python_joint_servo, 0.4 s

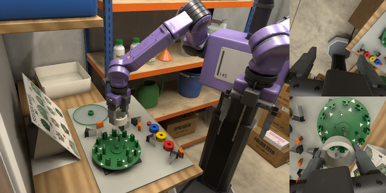R joints 132 -18 -29 99 -152 59 30, 514 -330 208, -1 -1 -100, 100 7 -1, 70. L joints 156 -2 18 83 20 -87 44, 525 125 422, 0 0 -100, 0 -100 0, 94. Torso joints 829. Base. Camera 1067 184 770, -70 -49 -52, -61 79 7
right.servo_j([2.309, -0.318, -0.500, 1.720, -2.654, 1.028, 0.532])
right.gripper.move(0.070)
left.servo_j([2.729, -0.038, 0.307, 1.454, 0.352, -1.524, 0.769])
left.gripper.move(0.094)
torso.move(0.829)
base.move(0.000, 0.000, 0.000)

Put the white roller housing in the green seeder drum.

right.servo_j([2.042, -0.263, -0.456, 1.535, -2.553, 0.870, 0.594])
right.gripper.move(0.060)
left.servo_j([2.730, -0.036, 0.307, 1.455, 0.353, -1.526, 0.769])
